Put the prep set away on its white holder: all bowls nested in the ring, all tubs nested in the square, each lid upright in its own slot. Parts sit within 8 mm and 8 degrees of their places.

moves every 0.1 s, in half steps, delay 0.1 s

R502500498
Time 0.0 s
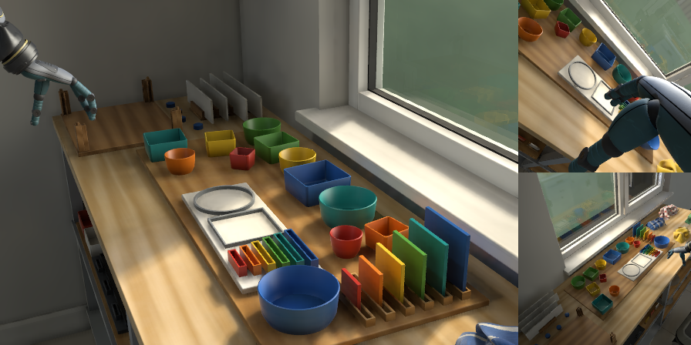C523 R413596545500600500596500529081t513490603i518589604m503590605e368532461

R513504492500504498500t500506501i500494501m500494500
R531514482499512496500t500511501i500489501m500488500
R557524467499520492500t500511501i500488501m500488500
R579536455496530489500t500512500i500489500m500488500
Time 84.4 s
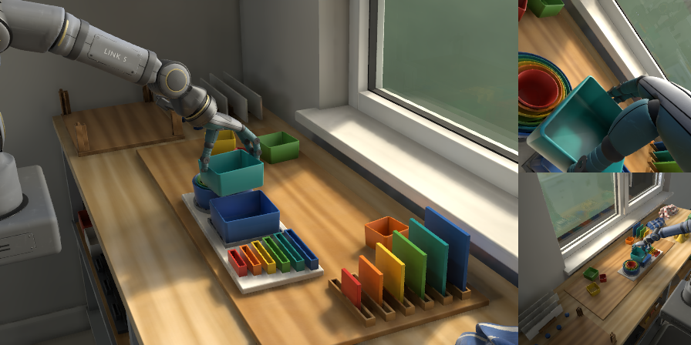C523 R488626554505600497589497545081t513486601i518593603m504591605e399545513

R526530451500518498500
R512524475
hold
R502502498
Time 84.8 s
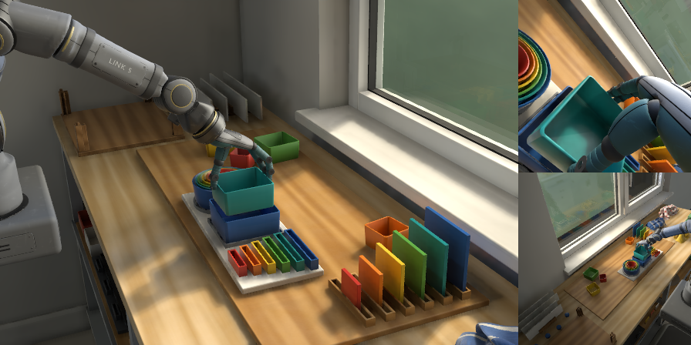C523 R492631545505600497594496535081t513486601i518593603m504591605e402546514

hold
hold
R503500504501500504500t499510502m500489501
R503502506503502506500
R503512504
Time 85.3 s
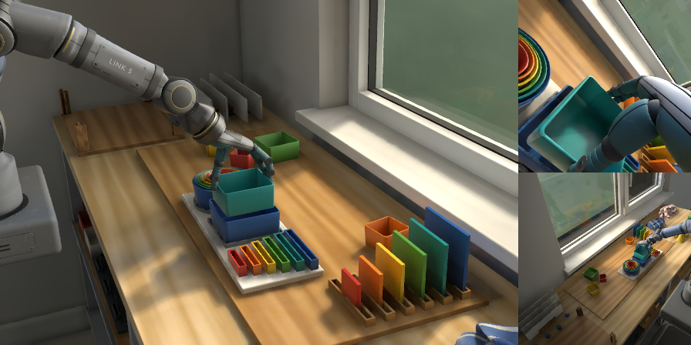C523 R492631545505600497594497535081t513486601i518593603m504591605e402546514

R500524502502500502500
R500534500
R502538500
R502536500
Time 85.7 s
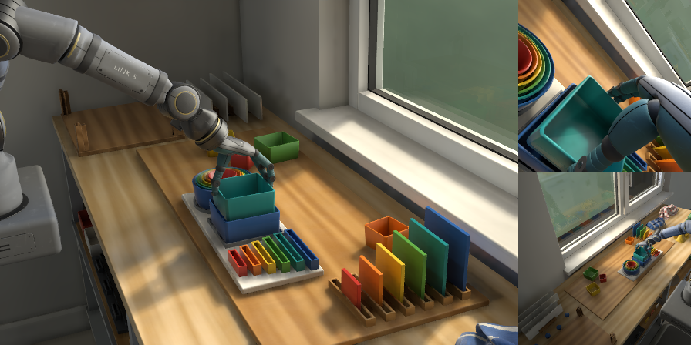C523 R493635546503600498594498534081t513486601i518593603m503591605e404548513

R500532498
R500520498
hold
hold
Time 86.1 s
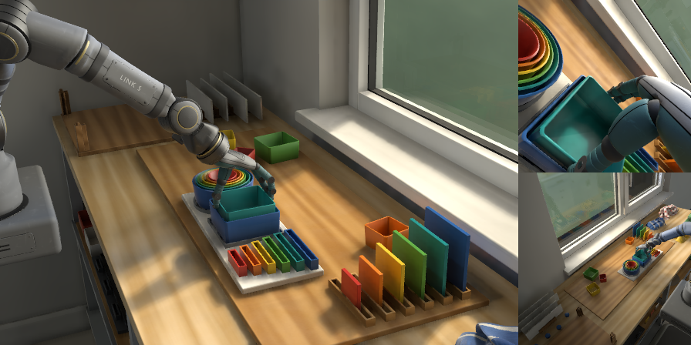C523 R493641545503600498594498534081t513486601i518593603m503591605e407549514

R500500500
hold
Rt499507502i499490504m500492502
Rt500502501i500497502m500497501
R500498500500502500500t500499500i500501500m500501500
Rt500500499i500502499m500502499
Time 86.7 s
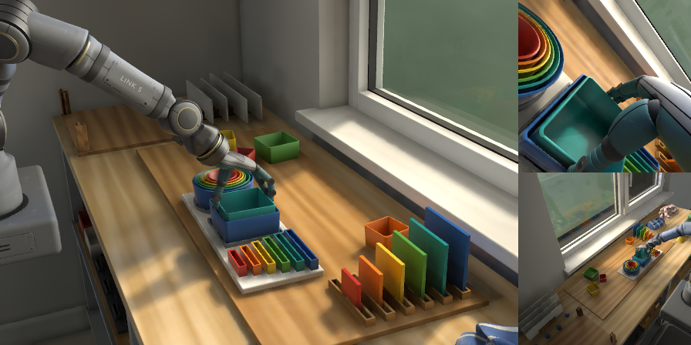C523 R493641545503600498594498534081t513484601i518592603m503591605e407549515

Rt500499499i500503498m500503498
R502486500t498498498i500505497m500503498
R502474500t500495497i500510494m500507495e487500486
R500462500t498497499
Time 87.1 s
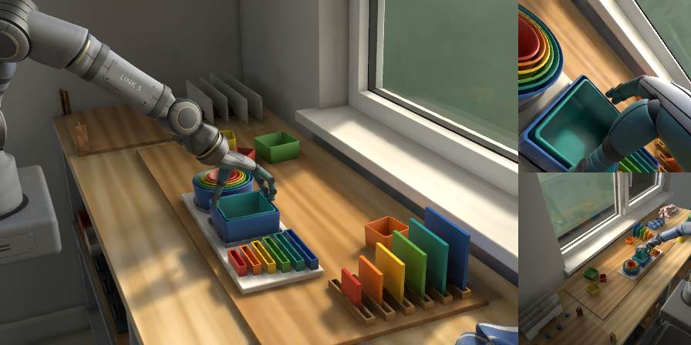C523 R493641546503600498594498533081t513483600i518593603m503594604e407549515

R500460500t501498499i500507495
R500472500
hold
hold
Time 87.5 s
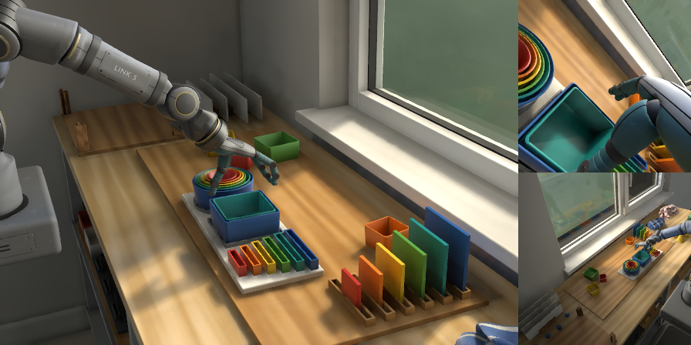C523 R493634545503600498594498533081t513480598i518599600m503600600e404548513

hold
B500501500
B500510500
B500525501
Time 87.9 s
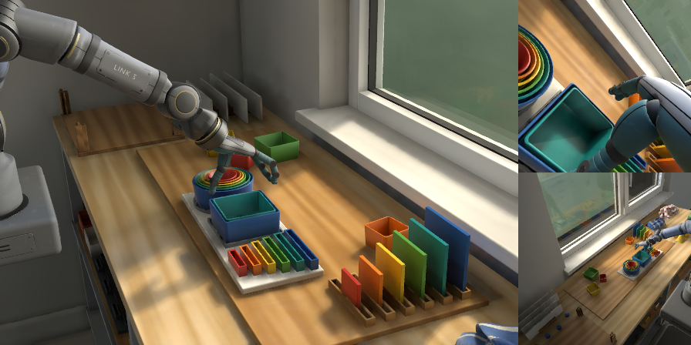C523 R493634546503600498594498533081t513480598i518599600m503600599e404548513

R499498506 B501538502
B501542502
B501537501
B500523501
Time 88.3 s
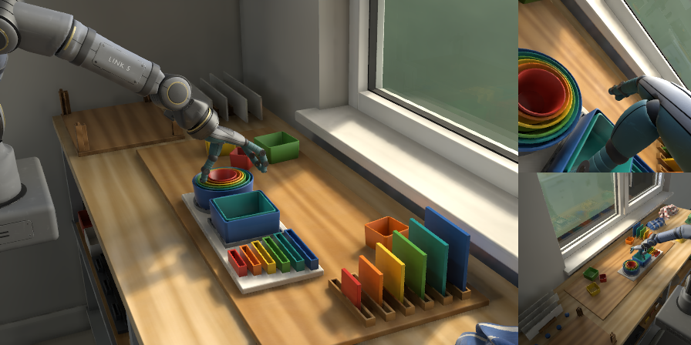C523 R487634561503600498594498534081t513480598i518599600m503600599e399548526

R501500496
hold
hold
hold
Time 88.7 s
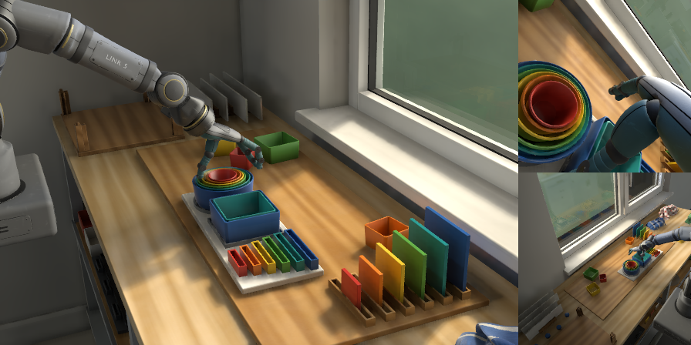C523 R486634564503600498594498534081t513480598i518599600m503600599e397548531

hold
hold
hold
R506500521t500504502i500496501m500498501
R512502545500498500500i500493503
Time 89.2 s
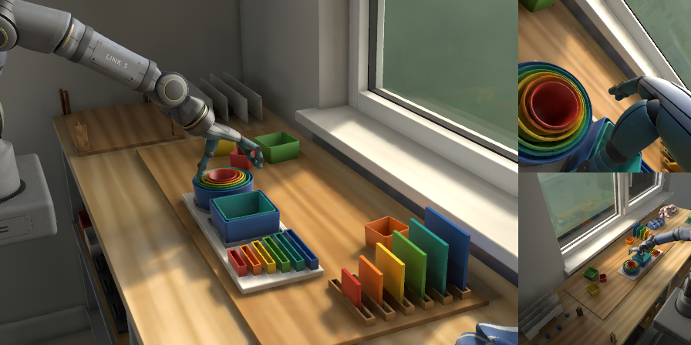C523 R485634564503600498594498534081t513480598i518599600m503600599e397548531

R522504575500496500500t500501501i500497501
R529506592500496500500t500501500i500500499
R532506606502494500500t500504501i500499499m500498500
R533506612502494500500t499500500i500504497m500498501
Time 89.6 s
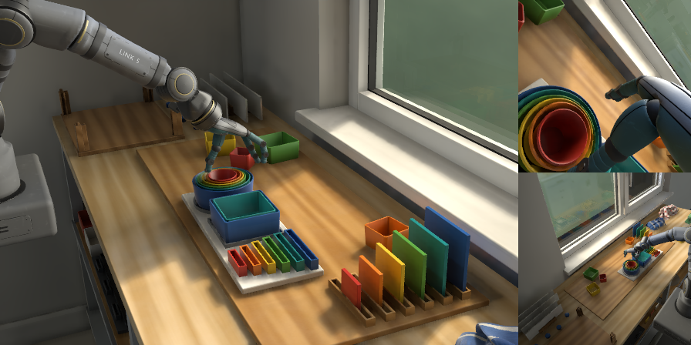C523 R489635576502600498593498536081t513482599i517590604m503598600e402549538

R533506612502494500500t500500501i500504498m500498502
R533506614500494500500t500499500i500504498
R533506614i500504497e547540556
R533506614502496500500e547546556
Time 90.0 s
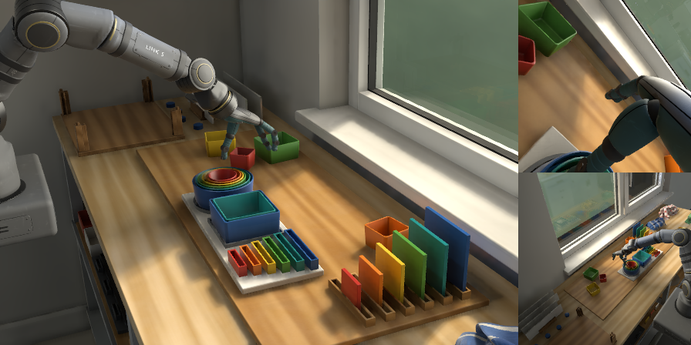C523 R495636597502600499592498539081t513483600i517590604m503596602e411553549

R533506612502494500500
R533506612502494500500
R531508612502494500500i501504498
R533508612502494500500i501504498
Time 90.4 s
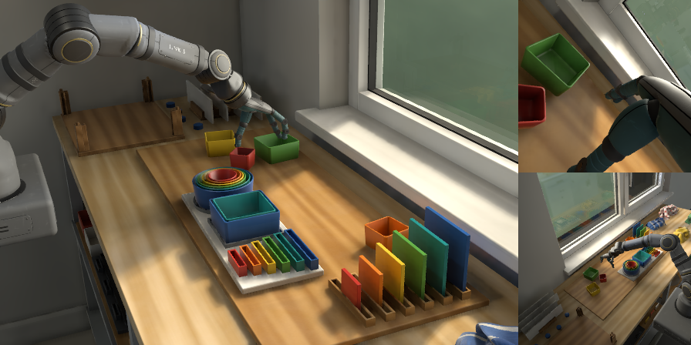C523 R502637618501600500591499542081t513484600i517591604m503596602e420563560

R532508610
R531512602502496498500i500504498
R525518581502496498500
R518520556
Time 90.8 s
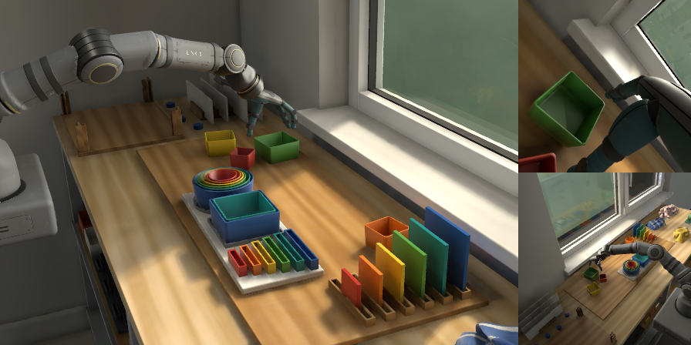C523 R508639639501600500589499545081t513484600i518591603m503596602e425578576

R511514528i500504498
R504506511
hold
hold
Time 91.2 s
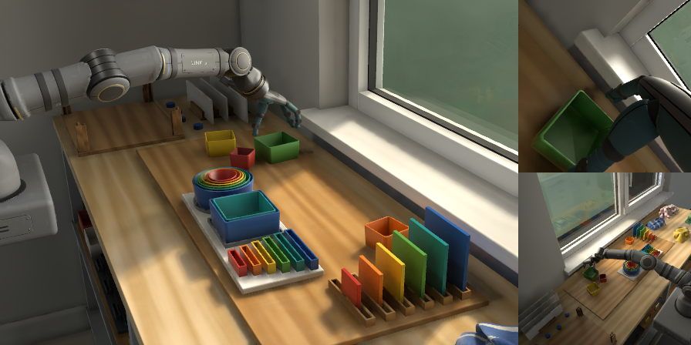C523 R510642646501600501589499546081t513484600i517591603m503596602e424588585

hold
R501510496
R503522493
R503532493
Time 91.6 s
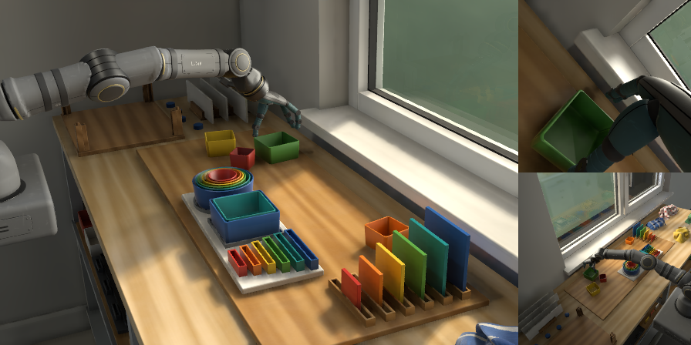C523 R510643646502600501589498546081t513484600i517592603m503596602e424588585

R502530498i500503498
R500520500i500503498
R500508500i500503498
Ri500503498
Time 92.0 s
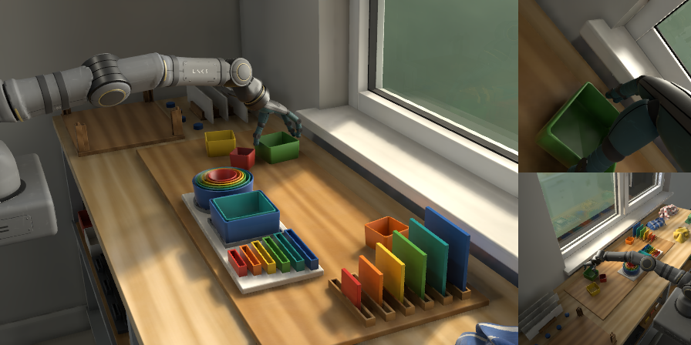C523 R510648646502600501589498546081t513484600i517591603m503596602e425591585

Ri500503498
Ri500503498
Ri500504498
hold
hold
R498498498
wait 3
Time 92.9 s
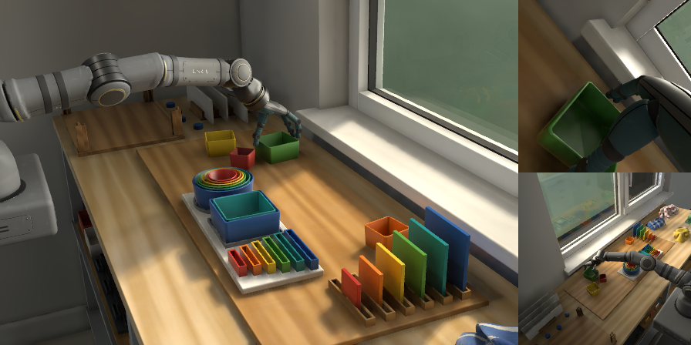C523 R510648646502600501589498546081t513484600i517592603m503596602e425590584

Rt500502501i501496501m500496501
Rt500504503i501493503m500494503
hold
Rt500505502i500501500m500496502
Rt500506502m500495500
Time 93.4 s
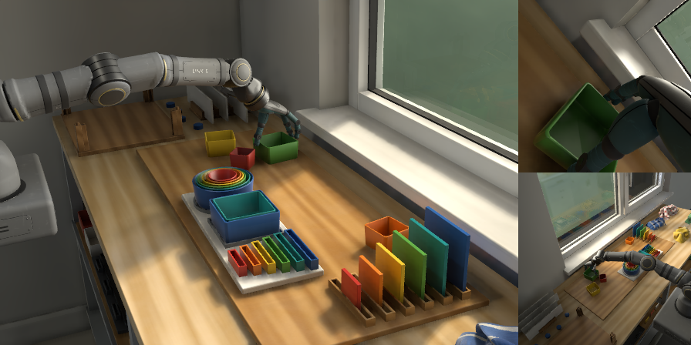C523 R510648646502600501589498546081t513486602i518586605m503591605e425590584

Rt500501500m500495500
Rm500495500
Rm500494501
Rt500501500i500499500m500499500
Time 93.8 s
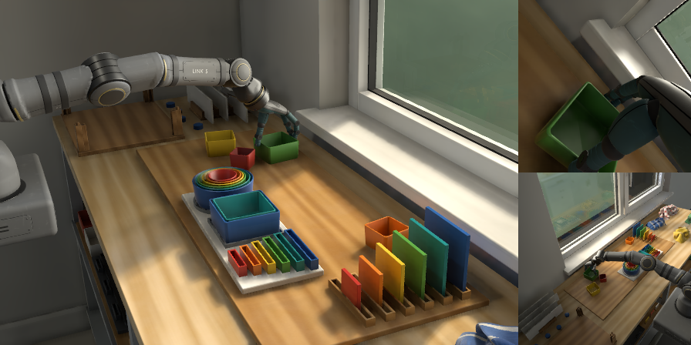C523 R510648646502600501589498546081t513488603i518588605m503586605e425590584

Rt500507502i500496501m500499500
Rt500513503i500493502m500498500
Rt500514504m500496501
R500496498t500515503i500494501m500492500
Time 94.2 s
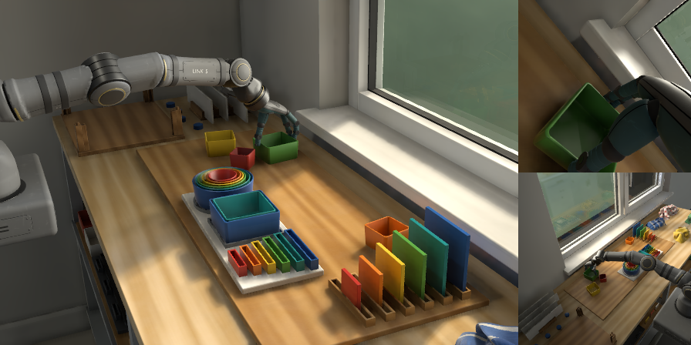C523 R510648646502600501589498546081t513489603i518585606m503585605e425590584

R500484500t500517504i500490501
R502468498
R498440490
R496420476500502500500
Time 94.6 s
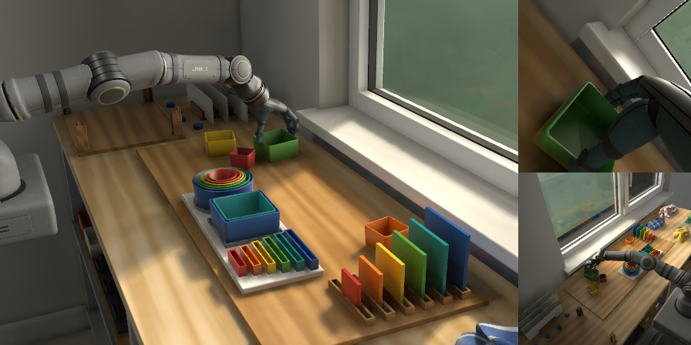C523 R510645646502600501589498546081t513489603i518583605m503583605e425589584

R493412452
R489420427500504500500e496414423
R484440403500504500500
R482460389500504500500
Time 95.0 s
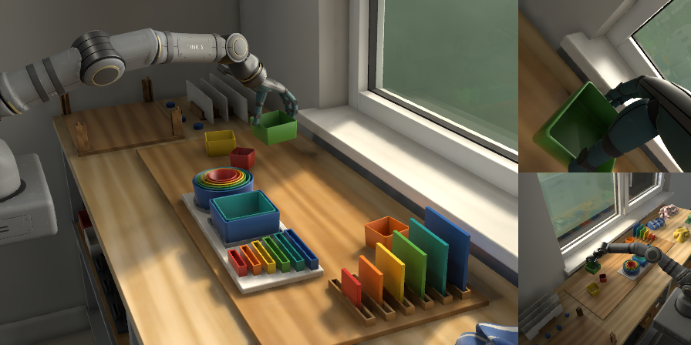C523 R509631638502600501589498545081t513489603i518583605m503583605e424576576

R480478382
R480488380500504502500
R480494378498504502500
R482496377498504502500
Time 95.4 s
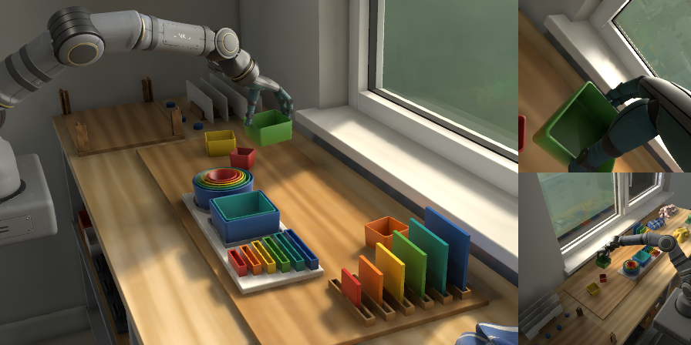C523 R505626618503600501590497543081t513489603i518583605m503583605e419562558

R482496379500504502500
R482496379500504500500e462476426
R480496380500504500500
R480496380
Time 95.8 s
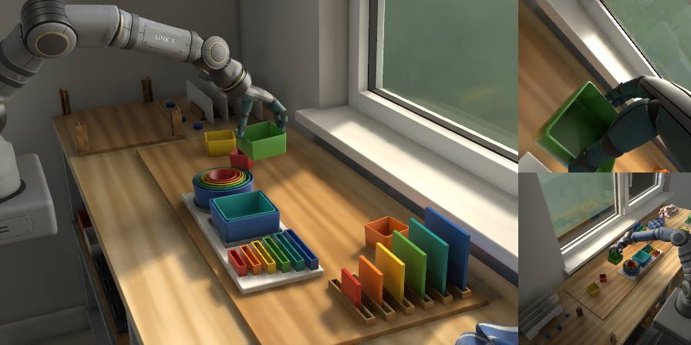C523 R501625595503600501591497540081t513489603i518583605m503583605e412555545

R482494379500504502500
R482496381498504502500
R482498381498504500500
R480500382500504500500
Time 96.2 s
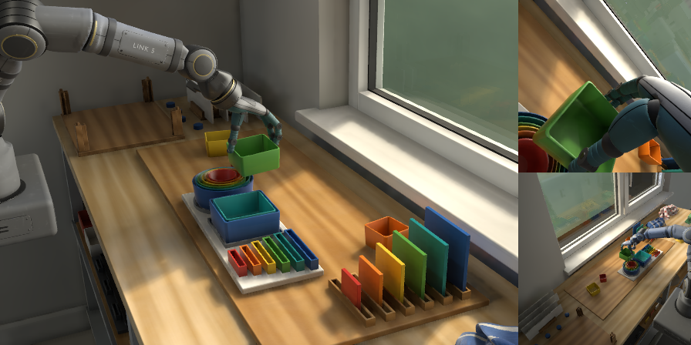C523 R498624573502600501592497538081t513489603i518583605m503583605e404553533

R483506385500504500500e462516438
R485514397500504502500
R490526423
R493530450
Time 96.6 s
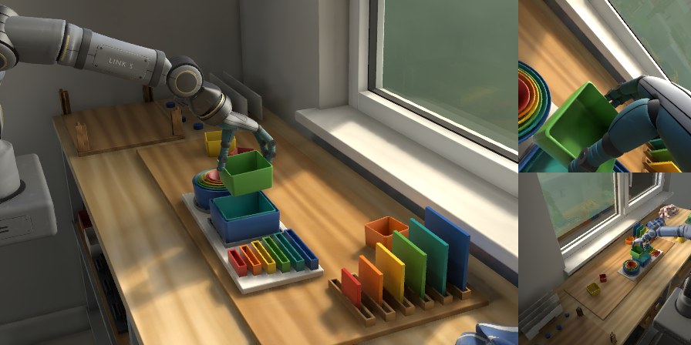C523 R494625552503600501593497536081t513489603i518583605m503583605e397555522

R496524478
R499510492
hold
hold
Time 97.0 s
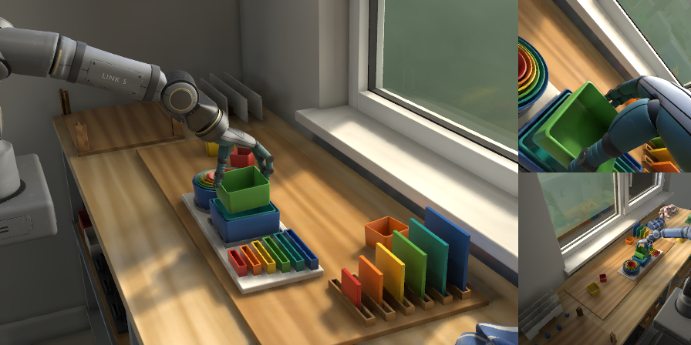C523 R493629545502600501593498535081t513489603i518583605m503583605e396557518

hold
hold
hold
R500500502
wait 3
R505502503494502501500
R507506503490504502500
R505516503
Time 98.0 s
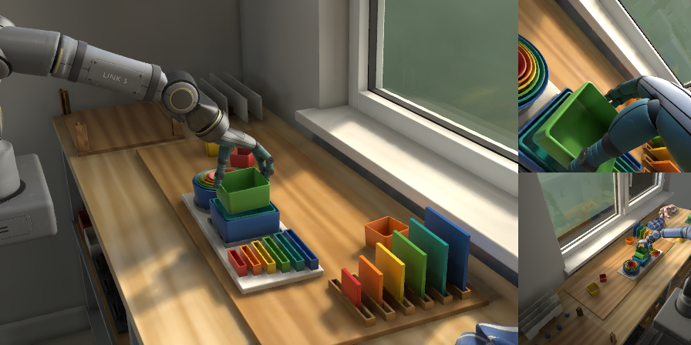C523 R493630545502600499594499535081t513489603i518583605m503583605e396557519

R502526502
R500534500
R500538502500498500500
R500536500
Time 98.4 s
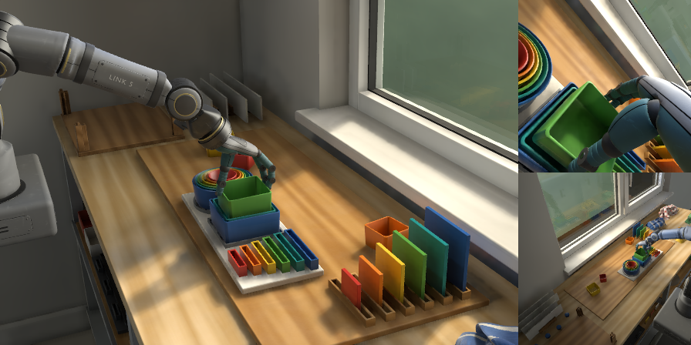C523 R494635545501600496594500534081t513489603i518583605m503583605e399557521

R500532500
R500520500
Rt500515503i499492501
hold
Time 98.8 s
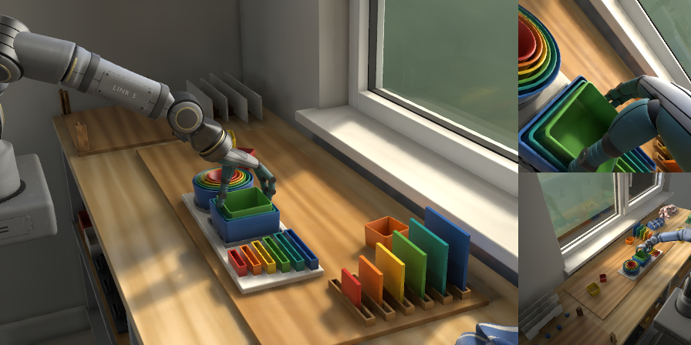C523 R494640545501600496594500535081t513489603i518583605m503583605e401559521

hold
Rt500512503i500494501m500495500
R502500500500502500500t500504501i500498500m500498500
Rt500499500i500501500m500501500
R500496502t500499499i500501500m500501500
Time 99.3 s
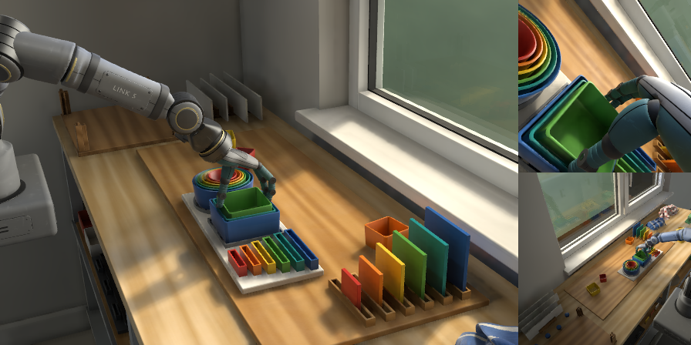C523 R494640545501600496594500534081t513489603i517583605m503584605e401559521

R498482509t500499499i500502500m500502500
R496470521t500496498i500505499m500505500
R490470555500502500500t500495497i500508497m500509498
R484478590500504500500t500497498
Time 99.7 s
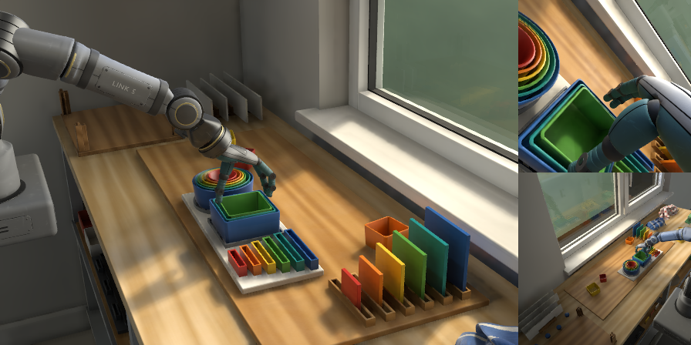C523 R493638547501600496594500534081t513487602i517586605m503586605e400557522

R478490616500506500500t500501500
R478498624502506500500t500501501e510460588
R476504626502506500500t500501501e511468592
R477506628502506500500
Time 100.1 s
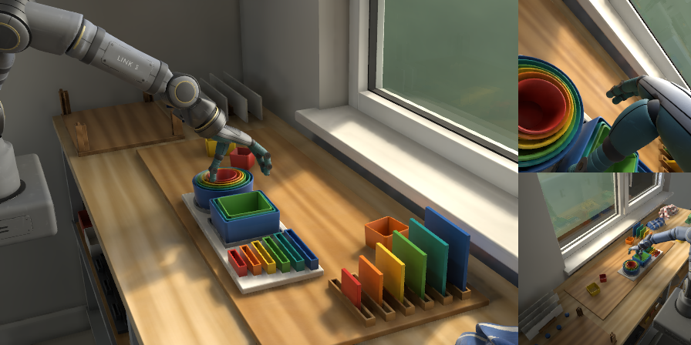C523 R490635566501600496595500531081t513485601i517593602m503593603e401549536

R477504628502506500500
R477504628502506500500
R476504626502506500500
R476504626500506500500e506504576
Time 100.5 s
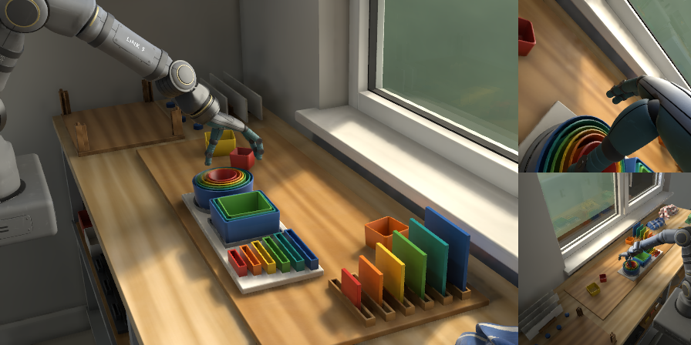C523 R486636589501600498596499527081t513486601i517593602m503594603e403545554

R478504626500508500500
R478506626502508500500
R476506626502506500500
R476506626502506500500
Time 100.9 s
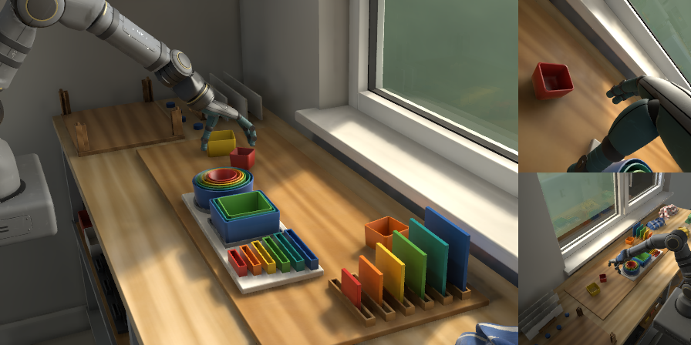C523 R482637613501600498598499522081t513486601i517593602m503594603e404546567

R476506626502506500500
R476506626502506500500
R476508624502506500500e515546562
R478512616502506500500
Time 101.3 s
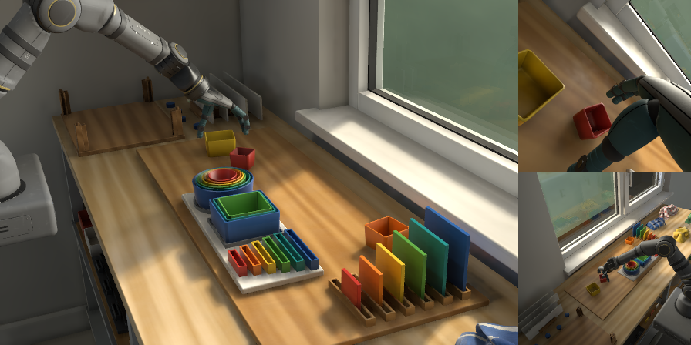C523 R478639637501600499598499518081t513486601i517593602m503594603e407552580

R483518595
R488520567502502498500
R492514536
hold
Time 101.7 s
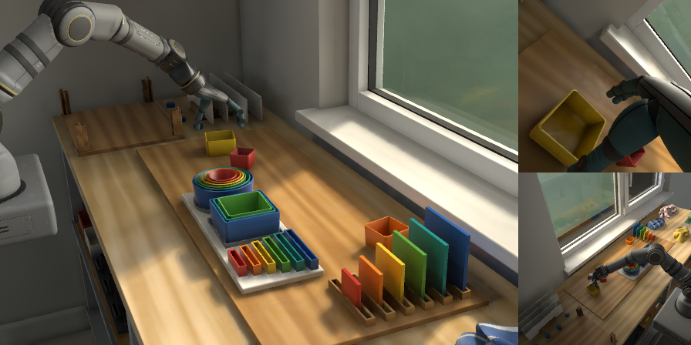C523 R474642656501600499599499515081t513486601i517593602m503594603e409561590

hold
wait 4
R502498498
hold
hold
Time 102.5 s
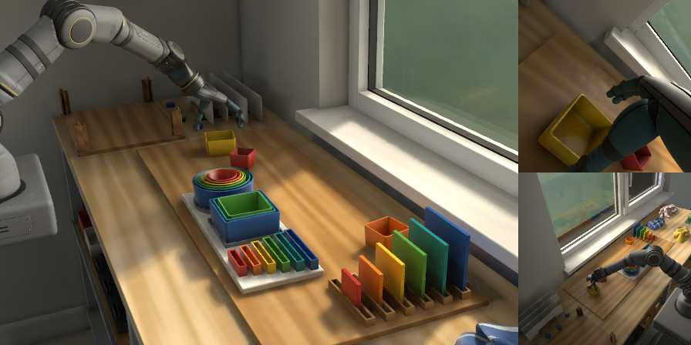C523 R474643657502600500599498515081t513486601i517593602m503594603e409562591

hold
R502510498500502502500t500504502i500496502m500496502
R502522498t500504501i500498500m500499500
R502530498t500502501i500499501m500499501
R502528498502500500500t500502501i501500500
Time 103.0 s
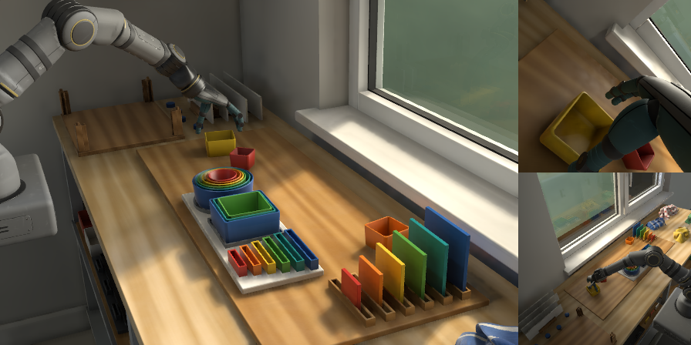C523 R474645657501600500599499514081t513489603i517590603m503592604e409563592

R502518498t500507502i500496502m500498501
Rt500501500i500498501m500497501
Rt500504501i500497501
Rt500497499i500501500m500499501
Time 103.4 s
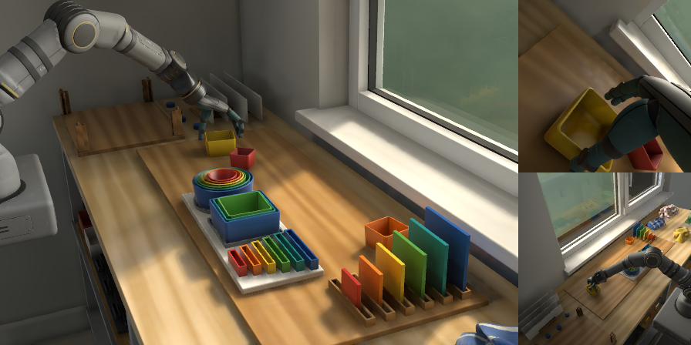C523 R474648657501600501599499515081t513492604i518589604m503590605e410564593

Rt500498500
Rt500506501i500501500m500496500
Rt500509501i500496501m500495500
Rt500508501i500495501m500495500
Rt500505500m500494500
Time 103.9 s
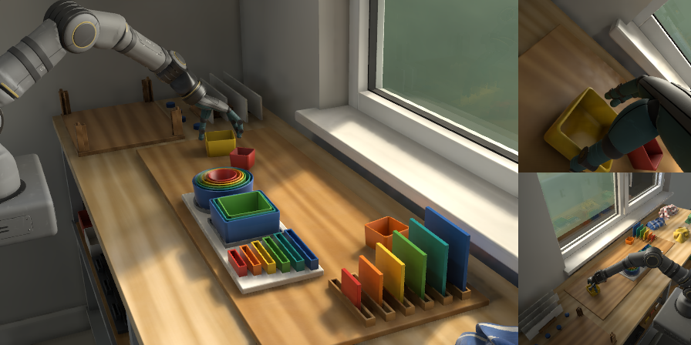C523 R474648657501600501599499515080t513496604i518589604m503587605e410564593

Rt500504500i500495500m500495500
Rt500502500i500494500m500499500
Rt499499500i500494500
Rt500505501i500498501m500498501
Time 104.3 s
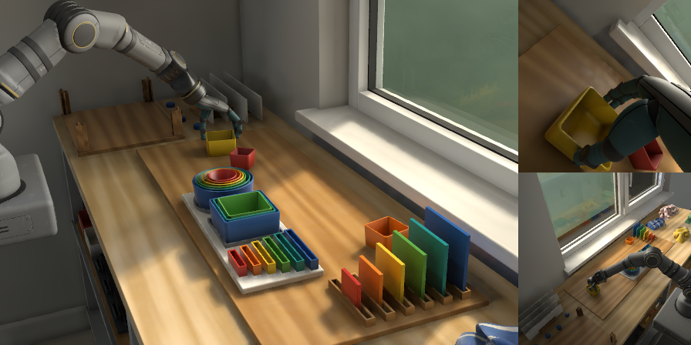C523 R474648657501600501599499515071t513499604i518582605m503583605e410564593

Rt500512501i500496501m500496500
Rt501518501i500494502m500495500
R502496498t501515500i500492501
R502482498m500495500
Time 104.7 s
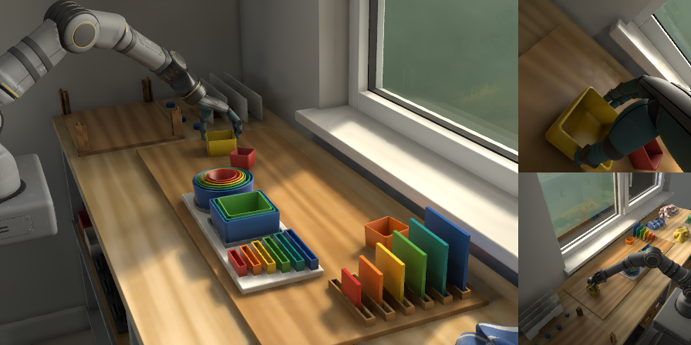C523 R474648657501600501599499515069t513501605i518583605m503583605e410564593

R501462496t500513500m500494500
R502434487
R505412471500498500500
R510410441500496500500
